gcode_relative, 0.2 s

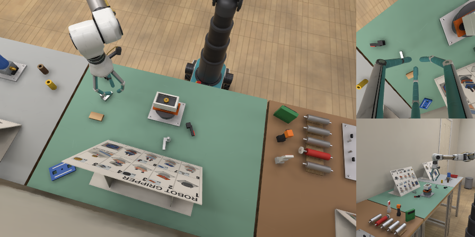R 569 -357 124, -1 0 -100, 84 54 -1, 26, tips 0 -20 200, 17 10 200, -17 10 199. Base. Camera 924 12 875, -38 -9 -92, -29 96 2

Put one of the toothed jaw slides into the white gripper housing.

G91 G1 X3.9 Y-34.3 Z-17.4 A-0.4 B0.1 C-18.6 S26.8
